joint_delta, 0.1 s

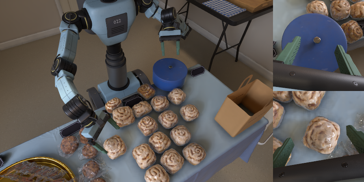R joints 72 31 -40 43 -110 77 -38, 687 -332 92, 44 36 -82, 62 -78 -1, 108. L joints 46 40 -27 137 -128 100 35, 429 166 169, 63 -30 -72, -44 -90 -1, 70. Torso joints 117. Camera 1051 -402 809, -57 32 -76, 50 87 -2

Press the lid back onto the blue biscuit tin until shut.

R488483495465498466484500
